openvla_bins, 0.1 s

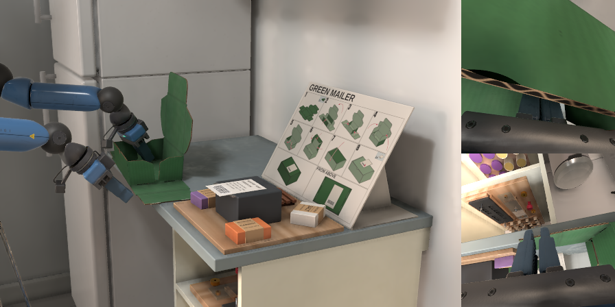R -261 102 1459, 65 62 43, -35 -26 90, 10. L -253 11 1790, 40 73 55, -62 -23 75, 6. Base. Camera 1350, 0 -96 -27

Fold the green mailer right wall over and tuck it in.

128 128 128 128 128 128 28 128 128 128 128 128 128 0 128 128 128
